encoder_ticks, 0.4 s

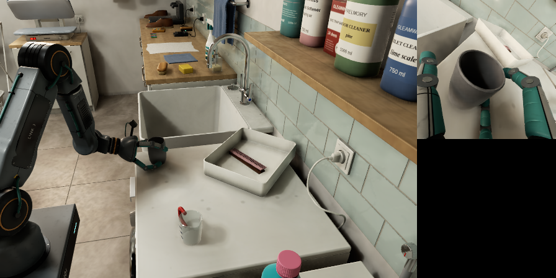R joints -60 38 132 86 -79 103, 476 314 49, 95 0 -31, 0 -100 0, 99, tips 0 -98 139, 32 21 150, -33 16 144. Torso joints 429. Camera 451 -663 675, 18 84 -51, 98 -20 0
1360,2477,3555,3030,1144,3224,99,0,-98,139,32,21,150,-33,16,144,429

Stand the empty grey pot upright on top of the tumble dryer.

1290,2410,3610,3108,1135,3210,97,0,-92,142,35,21,148,-33,14,144,429
